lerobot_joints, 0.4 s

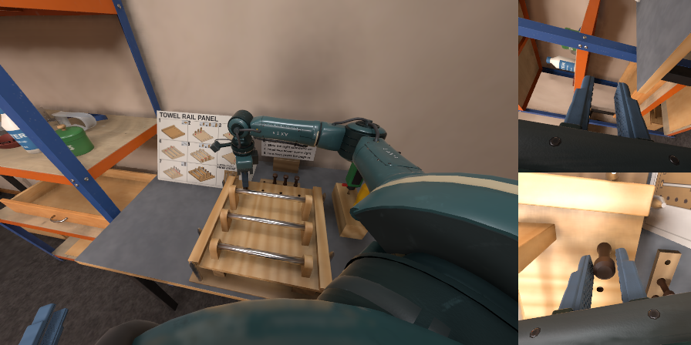R joints 75 50 -77 93 -99 92 -21, 495 -267 127, 0 0 -100, 89 -46 0, 25. L joints 20 73 -80 128 -75 -59 -146, 395 231 112, 97 -26 -2, -2 -1 -100, 24. Torso joints 362. Base. Head -35 40. Camera 99 -49 540, 63 -44 -64, -57 -82 0
{"right_j1.pos": 75.5, "right_j2.pos": 50.0, "right_j3.pos": -77.4, "right_j4.pos": 93.3, "right_j5.pos": -99.2, "right_j6.pos": 91.7, "right_j7.pos": -20.6, "right_grip.pos": 23, "left_j1.pos": 19.9, "left_j2.pos": 72.6, "left_j3.pos": -80.2, "left_j4.pos": 127.9, "left_j5.pos": -74.5, "left_j6.pos": -58.5, "left_j7.pos": -145.9, "left_grip.pos": 22, "t1.pos": 362.2, "forward.pos": 0.0, "left.pos": 0.0, "turn_left.pos": 0.0, "pan.pos": -35.1, "tilt.pos": 40.0}

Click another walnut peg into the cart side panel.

{"right_j1.pos": 77.5, "right_j2.pos": 50.1, "right_j3.pos": -76.4, "right_j4.pos": 93.6, "right_j5.pos": -97.7, "right_j6.pos": 94.3, "right_j7.pos": -20.5, "right_grip.pos": 33, "left_j1.pos": 19.8, "left_j2.pos": 72.5, "left_j3.pos": -80.2, "left_j4.pos": 127.8, "left_j5.pos": -74.6, "left_j6.pos": -58.5, "left_j7.pos": -145.8, "left_grip.pos": 22, "t1.pos": 362.3, "forward.pos": -0.2, "left.pos": 0.0, "turn_left.pos": 0.0, "pan.pos": -34.9, "tilt.pos": 40.0}
